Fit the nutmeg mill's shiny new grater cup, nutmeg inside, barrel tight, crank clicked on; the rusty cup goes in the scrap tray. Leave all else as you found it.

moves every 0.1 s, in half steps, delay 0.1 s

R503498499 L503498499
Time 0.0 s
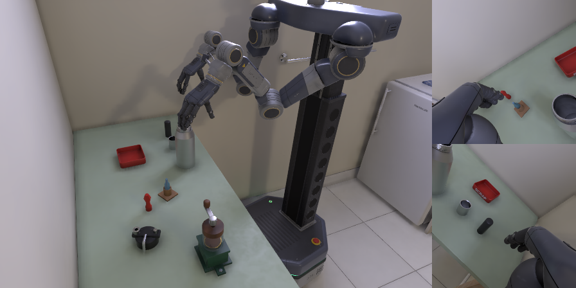C532 R479637580500600500416500446096t515488623i521606624m504606625r487607622l472604602e543645617 L488621475500600500584500554096t515512623i521394624m504394625r487393622l472396602e556625515

R503492499 L503494499
R503480499e497482501 L503480499e498482499
R503464499e500464500 L503464499e500464500
R504452500e499454502 L505452499e498454499
R504450500e495454504 L505452499e498454499
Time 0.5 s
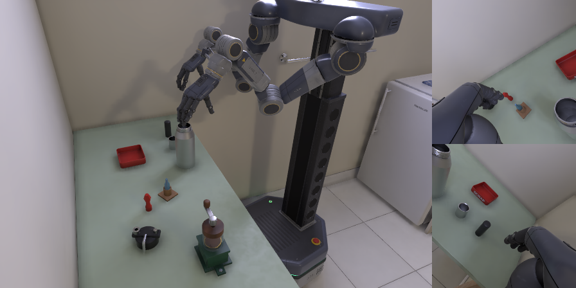C532 R479630580500600500416500446096t515488623i521606624m504606625r487607622l472604602e542638618 L488614475500600500584500554096t515512623i521394624m504394625r487393622l472396602e556618515

R503456499e498458499 L503456499e500458500
R503470499e509466492 L503470499e504466500
R503486499e509484492 L503486499
Re502496497
hold
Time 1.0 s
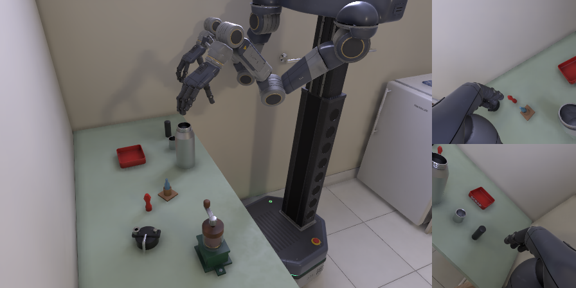C532 R479623580500600500416500446096t515488623i521606624m504606625r487607622l472604602e543632616 L488607475500600500584500554096t515512623i521394624m504394625r487393622l472396602e556611515

hold
R503498499 B500501500
B504506498
B510517495
B516529491
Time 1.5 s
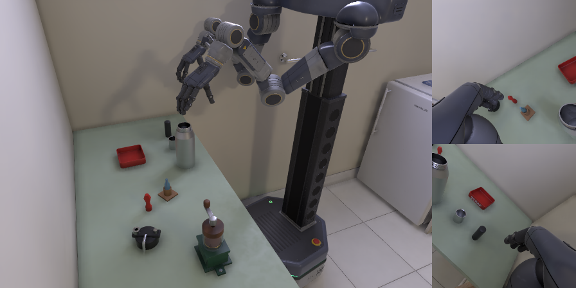C532 R480624578500600499416500446096t515488623i521606624m504606625r487607622l472604602e543632613 L488606474500600499585500553096t515512623i521394624m504394625r487393622l472396602e556611512

B522539487
B526546485
B529551484
L501500503 B530553484
B529551484
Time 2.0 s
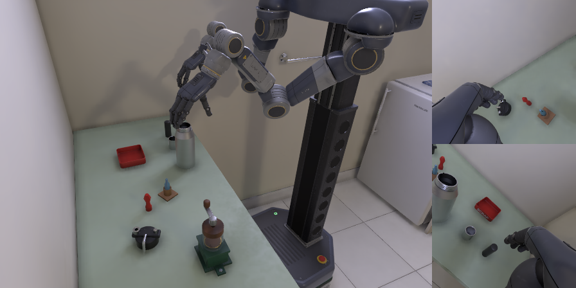C532 R483623553500600500413500451096t515488623i521606624m504606625r487607622l472604602e548632587 L485607449500600500587500549096t515512623i521394624m504394625r487393622l472396602e555611485

B526546485
B523539487
B517530490
B511519494
B504508498
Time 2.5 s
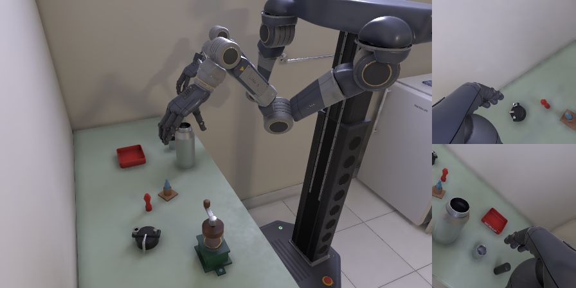C532 R484623536500600500411501455096t515488623i521606624m504606625r487607622l472604602e551632567 L481607431500600500589500545096t515512623i521394624m504394625r487393622l472396602e553611465

hold
hold
hold
hold
hold
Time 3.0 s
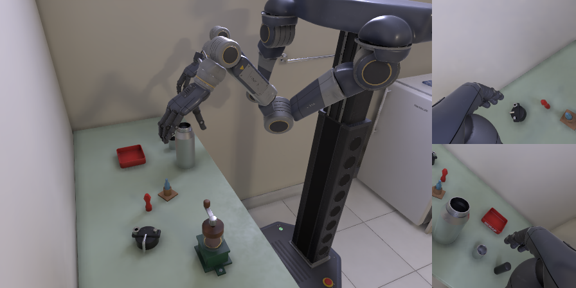C532 R484623538500600500411500455096t515488623i521606624m504606625r487607622l472604602e551632567 L481607433500600499590500545096t515512623i521394624m504394625r487393622l472396602e553611465

hold
hold
hold
hold
Lr500502500
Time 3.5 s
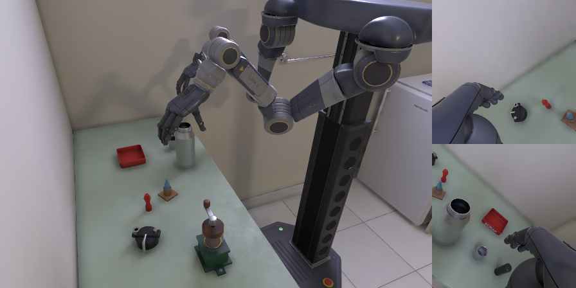C532 R484623537500600500411500455096t515488623i521606624m504606625r487607622l472604602e551632566 L481607432500600500589500545096t515512623i521394624m504394625r487393622l472396602e553611465

Li501500500m501500500r500520501l501508504
L503500495i502500500r501551487l503537506
Li502500500m502500500r502561457l507561486
Lr502540448l506552460
Ll504524457
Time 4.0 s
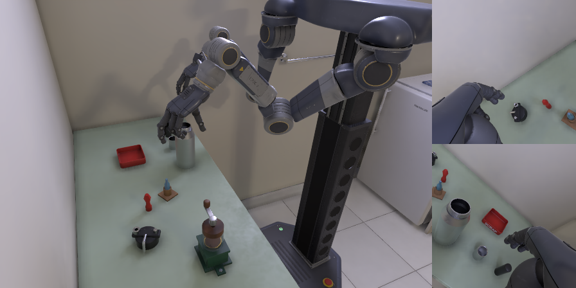C532 R484623537500600500411500455096t515488623i521606624m504606625r487607622l472604602e551632566 L481607432500600500589500545096t515512623i523394624m506394625r489459582l478458588e553611464

Lr501501488l500503472
Lr500500498l500500492
Lr500500498l501500498
Rr500499500 Ll501500498
Ri501500500m501500500r500480501l501492504 Lr500500498l500500498
Ri502500500m502500500r501448487l503463506 Lr500500498
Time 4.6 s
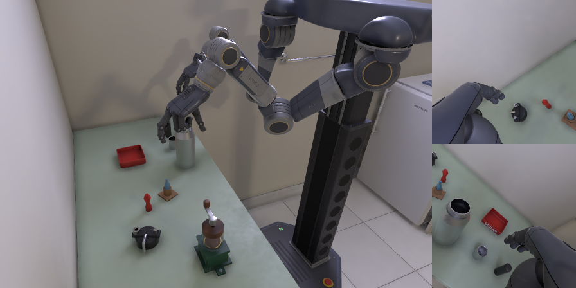C532 R484623537500600500411500455096t515488623i521606624m504606625r487600622l472602603e551632566 L481607432500600500589500545096t515512623i523394624m506394625r490460568l479462561e553611464

Ri502500500r502438457l507439486 Ll500499499
Rr502461448l506449460
Rr502488463l504476457
Rr501499488l500497473
Rr500500498l500500490
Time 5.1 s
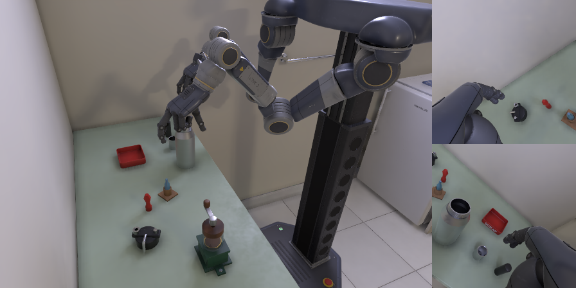C532 R484623537500600500411500455096t515488623i523606624m506606625r490540570l479538567e551632566 L481607432500600500589500545096t515512623i523394624m506394625r490460566l479461560e553611464

R503498495t500504501i500493501m500496500r500500497l500500495 L505500496t500496501i500507501m500504500
R502498476497498498500t500512501i500485501m500488500 L513504482t500488501i500515501m500512500
R499498453492496493500i501486500m500488500 L522510462i501514500m500512500
R496500431488492488500t500513500i501489500m500488500 L533518440t500489500i501504500m500511500
R495500414485490486500t500512500i500495500m500488500 L542524425t500495500i500502500m500505500
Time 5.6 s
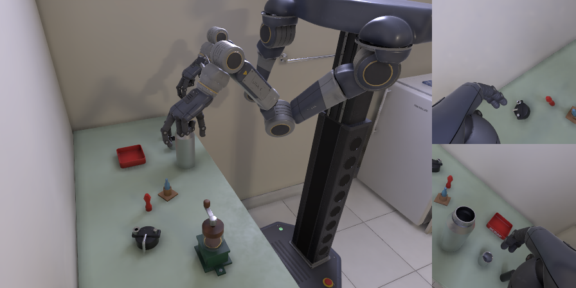C532 R483623530504600496412502453078t515499624i524590625m506594625r490540566l478539559e548631567 L484609426500600500590500545078t515501624i524410625m506406625r490460566l479461560e554613463

R495498402482490487500t500506500i500494500m501490500 L546524418t500496500i500503500m500501500
R496498400482492487500t500506500i500495500m501495500 L547524416t500489500i499508500m500504499r500499498l500500498
R496498403482492487500t500505500i500498500m500499500e450488490 L546526418t500499500i500501500m500502500r500499500l500501500
R495498402482490487500t501518499i499493500m500493499r500501498l501501498e451486488 L547526419i500498500l500500501
R495500402482490487500t500503500i500498500m500497500r500500499l501500500 L545524422r500500501
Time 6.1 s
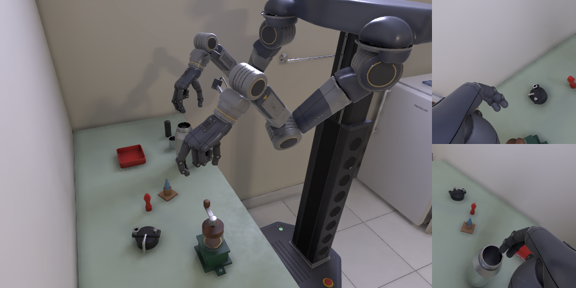C532 R481623500520596480418505443052t515515624i524581625m506582625r490540566l479539559e531627564 L497617401500600500590500545067t515494624i524412625m506411625r490459566l479461559e557619451

R495500402482490487500t500496500i500501500m500501500l500500501 L542522425e501504470
R495500402482490487500m500503500r500500501 L533518440
R495500402482492487500 L523510460
R494500404481492484500 L514504480
R494500404481492484500
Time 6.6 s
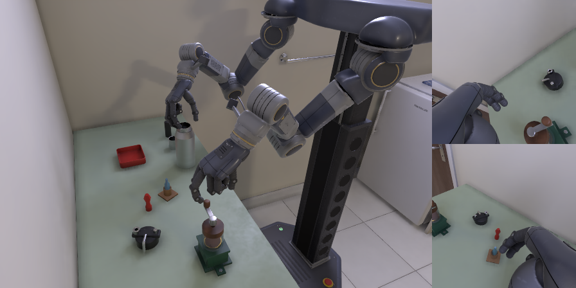C532 R479623472536588467424507435056t515511624i524582625m506582625r490540566l478539560e519624555 L504621387500600500590500545070t515495624i524411625m506411625r490459566l478461560e557620446

R494500404482492487500
R494502404482490487500e466484459
R495504402482490487500e467484458 L503500499
R494510404482492487500e474486450
R493520405482492487500e482490448
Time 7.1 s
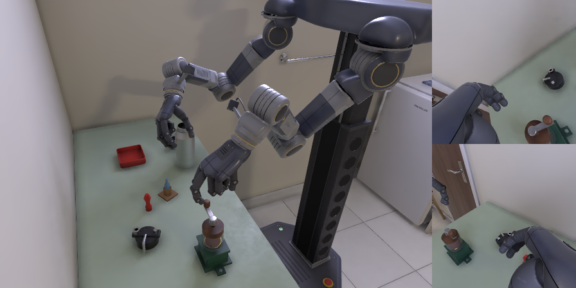C532 R478624444550576458432506427056t515511624i524582625m506582625r490540566l478539560e510620543 L504621387500600500589500545070t515495624i524411625m506411625r490459566l478461560e557620446

R493532408481492489500e487490446
R495546414483494490500
R493556420485494489500
R494562427485494489500
R495562437486496492500
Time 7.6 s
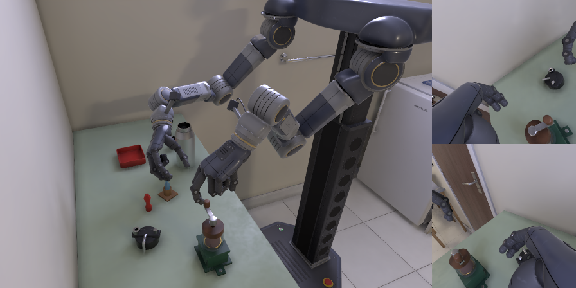C532 R476637420562562452438502422056t515511624i524582625m506582625r490540566l478539560e507617526 L504621387500600500589500545070t515495624i524411625m506411625r490459566l478461560e557620446

R498552452491498495500
R498536468493498496500
R499518486
hold
R501500503
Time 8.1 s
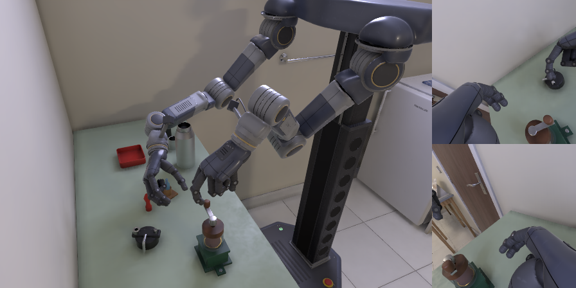C532 R475645412566557451440500420056t515511624i524582625m506582625r490540566l478539560e508615518 L504621387500600500589500545070t515495624i524411625m506411625r490459566l478461560e557620446

R501500503
hold
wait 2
R503496502 L503498502
hold
L503498502
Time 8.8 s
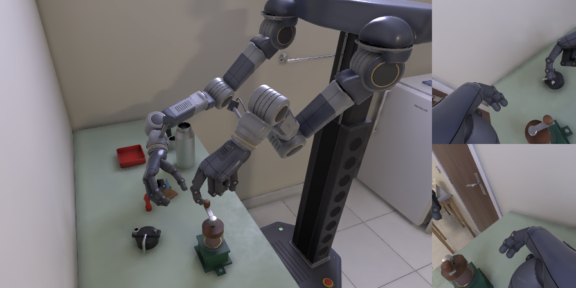C532 R475645412565557450439500420056t515511624i524582625m506582625r490540566l478539560e508615518 L504621387500600500589500545070t515495624i524411625m506411625r490459566l478461560e557620446

hold
hold
L499514502500508500500
L496532500500516500500
L493546500502522501500
L493552500502526501500
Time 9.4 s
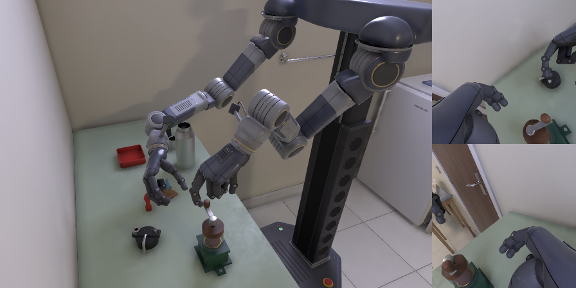C532 R475645412565557450439500420056t515511624i524582625m506582625r490540566l478539560e508615518 L503626387500600500593500537070t515496624i524411625m506411625r490459566l478461560e560623445

L493546500500522500500
L495534501499516502500
L499516502499510502500
hold
hold
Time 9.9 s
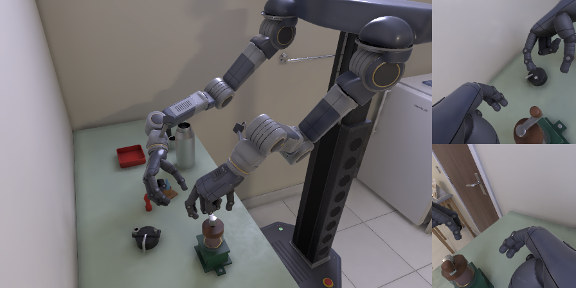C532 R475645412565557450439500420056t515511624i524582625m506582625r490540566l478539560e508615518 L502635387500600500598500522070t515496624i524411625m506411625r490460566l478461560e563625444

hold
L501516505
L502534508
L505546507500502500500
L504548505500506500500e519512507
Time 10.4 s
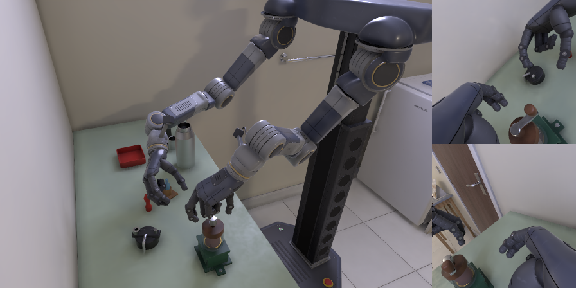C532 R475645412565557450439500420056t515511624i524582625m506582625r490540566l478539560e508615518 L502640388500600500598500522070t515496624i524411625m506411625r490460566l478461560e566627445

L502542504500516500500
L501534503500526500500
L503528499500528500500
L503522499500530500500
L502512501500542500500
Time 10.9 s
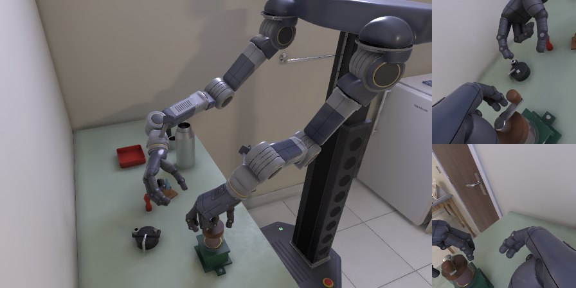C532 R475645412565557450439500420056t515511624i524582625m506582625r490540566l478539560e508615518 L502651388500600500600500499070t515496624i524411625m506411625r490460566l478461560e569629442

L502502501500558500500
L502498501500574500500
L502498501502586501500
L502498501502590501500e459456435
L502498501499590502500t500495500i500504500m500504500
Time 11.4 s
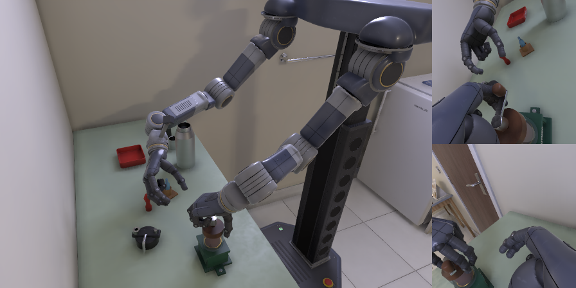C532 R475645412565557450439500420056t515511624i524582625m506582625r490540566l478539560e508615518 L502652388501600501575500434070t515496624i524411625m506411625r490460566l478461560e560621428

R502498504 L502498501499582502500t500494500i500505500m500505500
L502498501500568500500t500494500i500505500m500505500
L502498501500542500500t500495500i500505500m500505500
L503498502500518500500t500496500i500505500m500505500
L503498502500506500500t500496500i500505500m500505500
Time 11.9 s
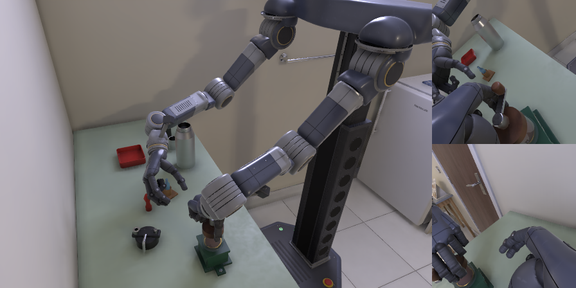C532 R475645412565557450439500420056t515511624i524582625m506582625r490540566l478539560e508615518 L502652388500600500532500405055t515488624i524418625m506418625r490460566l478461560e555613418

Lt500501500i500505500m500505500
Li501500500m500502500
Lt500490499i500505500m500504499r500500499l501500499
Lt501478497i499510499m500509498r500500497l501500497
Lt502470494i498515498m500514496
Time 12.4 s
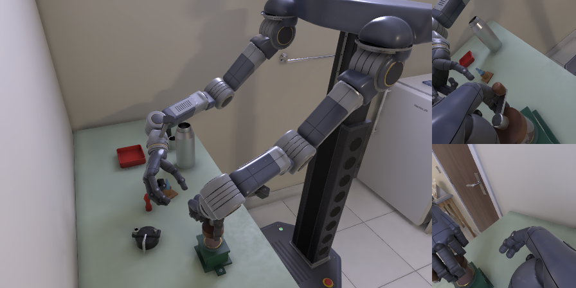C532 R475645412565557450439500420056t515511624i524582625m506582625r490540566l478539560e508615518 L502652388500600500531500405050t515486624i524421626m506422625r490460565l479461559e555613417

Lt502472494r500500497l501500497
Lt502471494i498517497m500516496r500500497
L501498503499498502500r500500497l500500498
L502496504499484502500t503471493r500500497l500500498
L502494504500466500500
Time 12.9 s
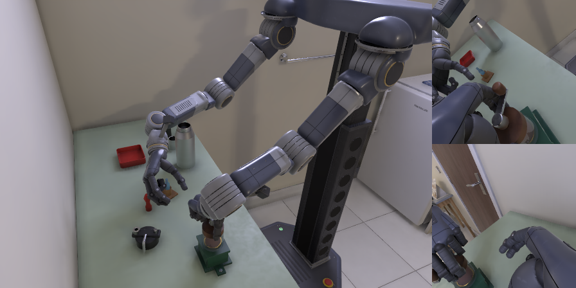C532 R475645412565557450439500420056t515511624i524582625m506582625r490540566l478539560e508615518 L502652388500600500536500407048t513485624i524422625m506422625r490460560l479461555e556614418

L502494504500434500500r500499497l500499498
L501496503500404500500t508470493i498515497l500499498e523544567
L501496503500392500500
L502496504500390500500t508470493r500499498l500499498
L501496505500392500500
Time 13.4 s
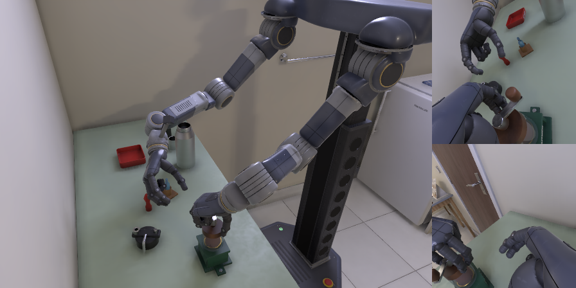C532 R475645412565557450439500420056t515511624i524582625m506582625r490540566l478539560e508616518 L502652388500600500594500465048t514486624i524422625m506423625r490459557l478459552e564626436

L501496505500392500500e546530573
L501496505498392499500m499514496r499499499
L500496507498392499500
L499496506500392500500
L499496506500392500500e488486549
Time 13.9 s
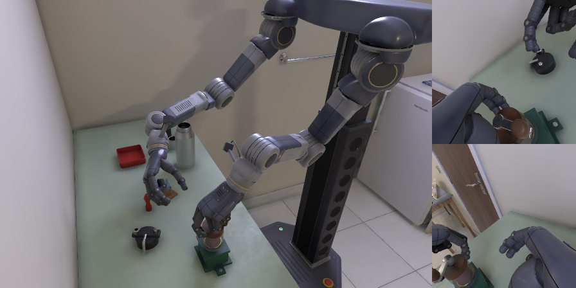C532 R475645412565557450439500420056t515511624i524582625m506582625r490540566l478539560e508615518 L503652388500600501584499554048t516485624i524422625m505423625r490458556l478459551e574631449

L497496505498390499500
L497496505498390499500
L497496505498392499500
L495496504499392497500
L496496502499392497500
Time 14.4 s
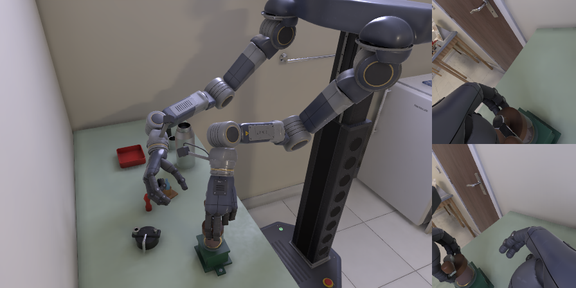C532 R475645412565557450439500420056t515511624i524582625m506582625r490540566l478539560e508615518 L503651388499600501486499599048t516485624i524422625m505423625r490458556l478459551e561621460

L496496502499392497500
L497496501500390500500t503470493m501514496r500499500
L497496501500394500500
L497494501501412498500
L498494499501436498500
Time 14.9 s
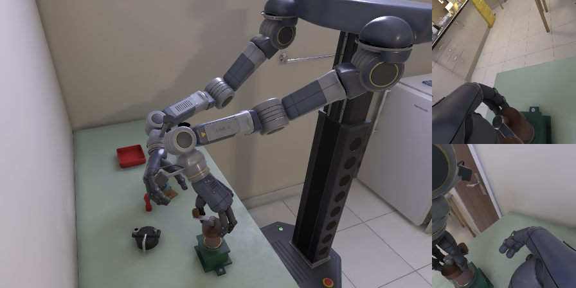C532 R475645412565557450439500420056t515511624i524582625m506582625r490540566l478539560e508615518 L502651389499600500413500550048t514485624i524421625m506422625r490457556l478459551e544605451

L500494500500466500500
L500494500500488500500
hold
hold
hold
L500496500t504478496i499512498m500512497
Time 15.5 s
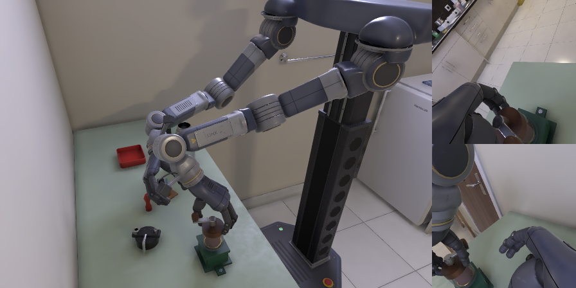C532 R475645412565557450439500420056t515511624i524582625m506582625r490540566l478539560e508615518 L502651389500600500404500529048t514485624i524421625m506422625r490457556l478459551e540598443

L500498500500504500500t501492499i500504499m500504499
L500498500500506500500t500501500i500499500m500499500
L501498498501506498500t500502500i500498500m500498500
L501498498501510498500t500503500i500497500m500497500
L501498498500520500500t500504500i500497500m500496500e503506515
L502500501500554500500t500509500i500492500m500491500r500502503l500500503
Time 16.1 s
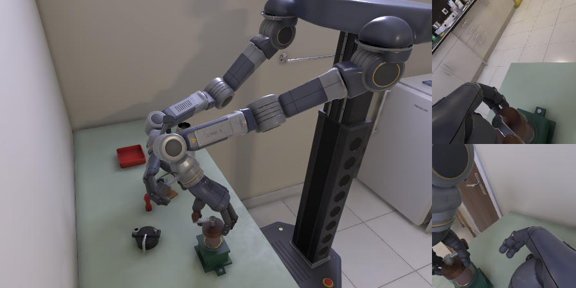C532 R475645412565557450439500420056t515511624i524582625m506582625r490540566l478539560e508615518 L502651389500600500406500533054t514487624i524418625m506419625r490457556l478459551e540599443

L503498502500590500500t500507500i500495500m501491500r500503504l500501503
L505496503500606500500t501504500m501496500r500502507l501502506
L503496502500608500500t501500500m500501500e575572551
L503498499500608500500r500500504l500500503
L503500499500608500500l500500502
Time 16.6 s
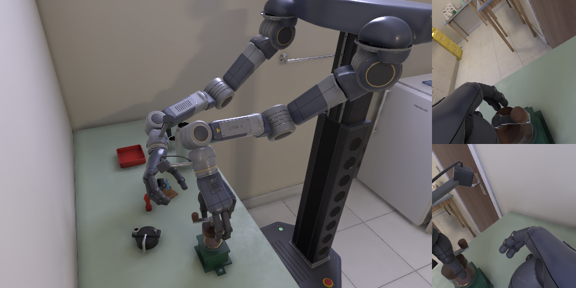C532 R475645412565557450439500420056t515511624i524582625m506582625r490540566l478539560e508615518 L502651389500600501467499594068t515495624i524412625m506411626r490460563l479461557e559619460

L503500499500608500500r500500502
L503498499500608500500
L503498499499608502500l501500501
L503500499499608502500
L504500500500608500500
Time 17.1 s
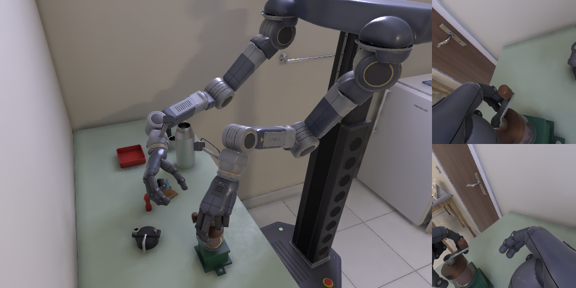C532 R475645412565557450439500420056t515511624i524582625m506582625r490540566l478539560e508615518 L502651389500600500564500577067t515494624i524412625m506412626r490460566l479461559e574630454

L502500501503610499500e478496455
L502500501503610499500
L502498501502608501500
L502498501502608501500
L502498501502610501500e444456421
